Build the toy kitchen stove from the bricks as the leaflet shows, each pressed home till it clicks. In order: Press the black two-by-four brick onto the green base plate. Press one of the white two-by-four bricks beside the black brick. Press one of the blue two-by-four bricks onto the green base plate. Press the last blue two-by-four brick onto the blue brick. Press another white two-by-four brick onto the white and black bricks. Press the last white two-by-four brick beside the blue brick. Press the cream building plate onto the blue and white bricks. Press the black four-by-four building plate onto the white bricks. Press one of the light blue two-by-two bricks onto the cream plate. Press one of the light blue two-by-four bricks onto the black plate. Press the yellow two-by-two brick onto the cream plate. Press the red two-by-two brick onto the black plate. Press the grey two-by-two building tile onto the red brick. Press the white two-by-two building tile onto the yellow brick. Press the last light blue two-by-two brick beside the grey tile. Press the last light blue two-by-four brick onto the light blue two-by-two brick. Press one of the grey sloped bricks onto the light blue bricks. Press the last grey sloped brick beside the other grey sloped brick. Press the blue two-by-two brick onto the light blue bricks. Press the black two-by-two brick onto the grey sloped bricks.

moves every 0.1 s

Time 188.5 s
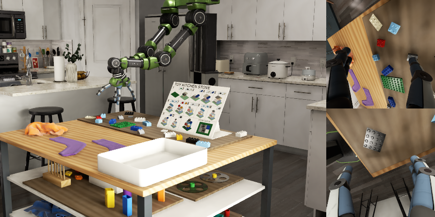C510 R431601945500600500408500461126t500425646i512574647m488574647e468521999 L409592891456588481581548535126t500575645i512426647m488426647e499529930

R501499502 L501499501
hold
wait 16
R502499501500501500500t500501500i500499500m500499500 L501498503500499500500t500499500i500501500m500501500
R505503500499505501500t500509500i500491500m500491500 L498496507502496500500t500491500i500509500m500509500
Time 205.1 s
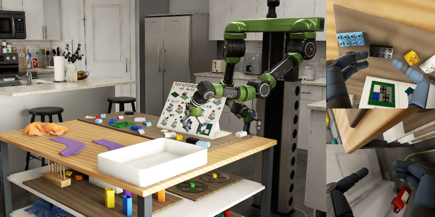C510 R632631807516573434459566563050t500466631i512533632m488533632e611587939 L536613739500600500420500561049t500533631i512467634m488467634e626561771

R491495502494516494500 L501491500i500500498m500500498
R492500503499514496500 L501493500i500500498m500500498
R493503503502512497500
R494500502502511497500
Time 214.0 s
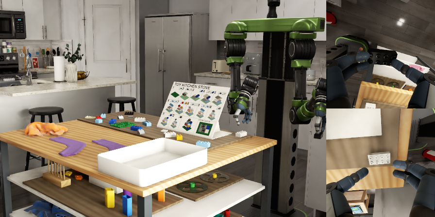C510 R606611776500600500570500571050t500466631i512533632m488533632e615601862 L688609716500600501448500415044t500531629i512470631m488470631e695604801

L501499501
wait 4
R499500502 L499499502
hold
hold
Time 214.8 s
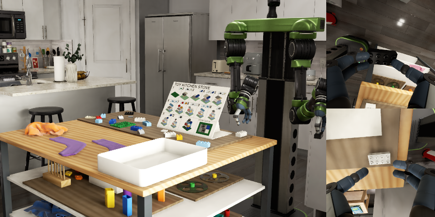C510 R606611776500600500570500571050t500466631i512533632m488533632e615601862 L688609716500600500448500415044t500531629i512470631m488470631e695604801

R500499502
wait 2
R499509501
R499518501500500501500
R499524501
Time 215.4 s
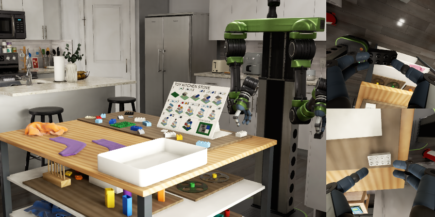C510 R606613776500600500570500571050t500466631i512533632m488533632e615601863 L688609716500600501448500415044t500531629i512470631m488470631e695604801

R499523501
R500519501500500500500
R500513501
R500508501
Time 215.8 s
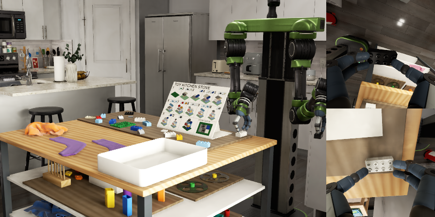C510 R606620776499600500570500571050t500466631i512533632m488533632e615602866 L688609716500600500448500415044t500531629i512470631m488470631e695604801

hold
R500502502
R500500502
Rt500504499i500496499m500496499
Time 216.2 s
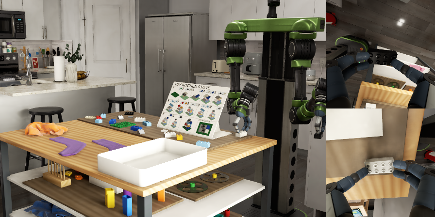C510 R606622776499600500570500571050t500466631i512533632m488533632e615602867 L688609716500600500448500415044t500531629i512470631m488470631e695604801

Rt500505499i500495499m500495499
hold
Rt500505499i500495499m500495499
Rt500503499i500498499m500498499
Rt500507497i500495498m500495498
Rt500510495i500493497m500493497
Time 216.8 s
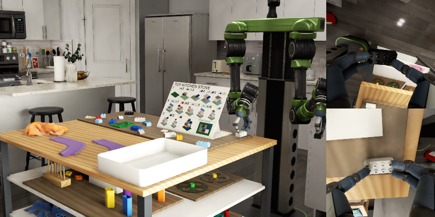C510 R606622776499600500570500571044t500469630i512530631m488530631e615602867 L688609716500600500448500415044t500531629i512470631m488470631e695604801

Rt500511495
hold
Rt500510496i500492497m500492497
hold
Lt500491497i500509497m500509497
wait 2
R500496501
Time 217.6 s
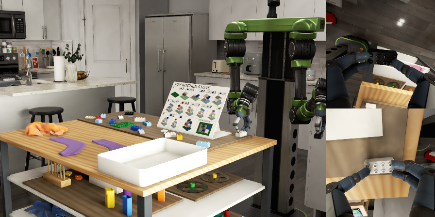C510 R606622776500600500570500571044t500469629i512530631m488530631e615602867 L688609716500600500448500415044t500531630i512470631m488470631e695604801

R500493501
R500489501
R500486501
R500480501
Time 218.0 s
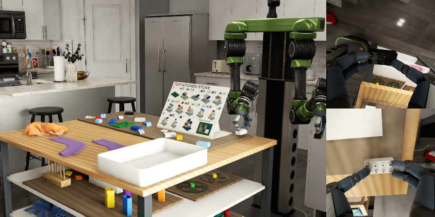C510 R606618776499600500570500571044t500469629i512530631m488530631e615602866 L688609716500600500448500415044t500531630i512470631m488470631e695604801

R500474504500501500500
R501474519499505502500
R502479538499510505500
R500488557498516507500
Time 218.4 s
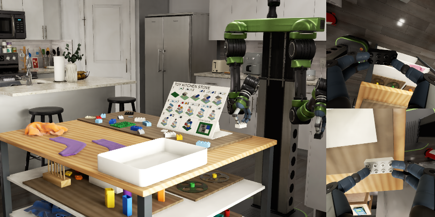C510 R606610783496600499575503566044t500469629i512530631m488530631e615602866 L688609716500600501448500415044t500531630i512470631m488470631e695604801

R496495567497520509500 L500499502499500500500
R486501570497522509500
R476504568498523508500
R465506563500523507500
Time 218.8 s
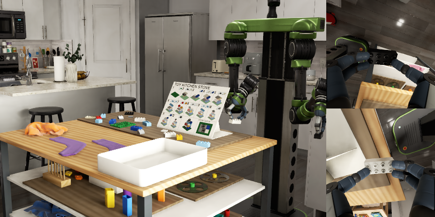C510 R601610806486599498588513545044t500469629i512530631m488530631e614604885 L688609716500600500448500415044t500531630i512470631m488470631e695604802

R457507558502523506500
R451507554503524506500 L500499501
R447506551504524505500
R445505549505525504500
